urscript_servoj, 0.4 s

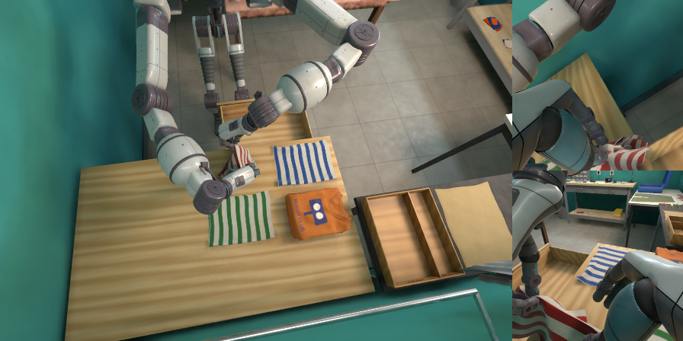R joints 99 12 -55 49 102 -103 -47, 791 7 931, -51 -4 -86, -8 100 0, 52, tips 21 22 153, 30 94 155, 6 94 155. L joints 115 40 -91 105 104 -55 -32, 664 -6 941, 0 0 -100, 0 100 0, 0, tips 21 -46 154, 30 -64 154, 6 -61 155. Torso joints 416. Base. Camera 1107 -4 1814, -32 8 -94, 16 99 3
servoj([1.7239, 0.2081, -0.9646, 0.8532, 1.7823, -1.7929, -0.8162]) # right
rq_move(143) # right
set_thumb([0.021, 0.022, 0.153]) # right
set_index([0.030, 0.094, 0.155]) # right
set_middle([0.006, 0.094, 0.155]) # right
servoj([2.0021, 0.6991, -1.5874, 1.8261, 1.8213, -0.9523, -0.5545]) # left
rq_move(255) # left
set_thumb([0.021, -0.046, 0.154]) # left
set_index([0.030, -0.064, 0.154]) # left
set_middle([0.006, -0.061, 0.155]) # left
set_torso([0.416])
set_base([0.000, 0.000, 0.0000])

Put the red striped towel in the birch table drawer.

servoj([1.7501, 0.1640, -1.0122, 0.7326, 1.8417, -1.8424, -0.8337]) # right
set_index([0.030, 0.094, 0.154]) # right
set_middle([0.006, 0.094, 0.154]) # right
servoj([2.0024, 0.6986, -1.5873, 1.8266, 1.8207, -0.9517, -0.5534]) # left
set_thumb([0.023, -0.063, 0.148]) # left
set_index([0.029, -0.056, 0.151]) # left
set_middle([0.006, -0.056, 0.152]) # left
set_base([0.000, 0.000, 0.0003])
